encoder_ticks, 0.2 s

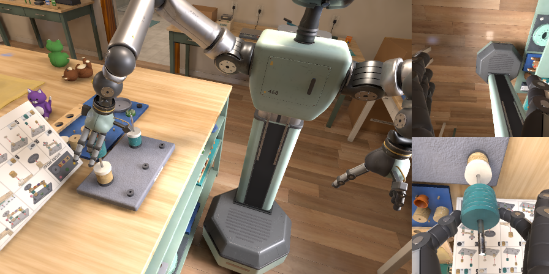R joints -26 134 6 103 -62 13 111, 491 -560 1053, 8 -33 -94, 98 20 1, 45, tips 0 -32 145, 23 83 143, 0 30 146, -23 86 142. L joints 143 48 -127 129 -74 29 -107, 415 251 1089, 0 0 -100, 0 -100 0, 126, tips 0 76 145, 23 -74 147, 0 -74 147, -23 -74 147. Torso joints 743. Base. Camera 987 -59 1611, -75 -20 -63, -31 95 7
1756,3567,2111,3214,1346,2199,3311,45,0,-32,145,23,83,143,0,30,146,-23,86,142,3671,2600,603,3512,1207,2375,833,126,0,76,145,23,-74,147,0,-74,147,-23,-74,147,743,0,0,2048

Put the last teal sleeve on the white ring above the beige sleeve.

1711,3585,2132,3276,1333,2072,3395,30,0,-22,143,23,88,139,0,14,142,-23,86,142,3672,2600,603,3511,1206,2376,832,126,0,76,145,23,-74,147,0,-74,147,-23,-74,147,742,0,0,2048
